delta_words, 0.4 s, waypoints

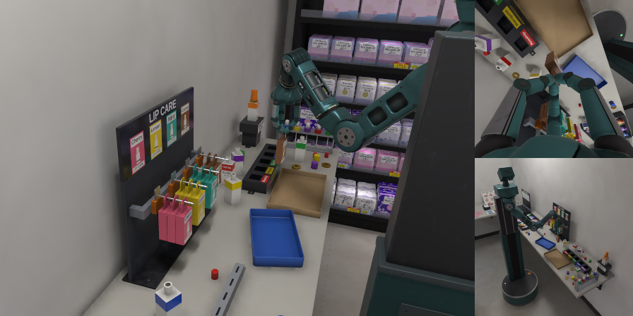R 169 426 1200, 0 100 0, 15 0 -99, 0, tips 0 -7 152, 9 5 152, -6 4 152. Base. Camera 708, 2 41 91, 100 -5 0

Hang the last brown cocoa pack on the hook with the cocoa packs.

R left 91 down 19 near 120 tipnear 1 ccw 4 tipright 2 close 1t500507496i489494493m510494494 B500500500
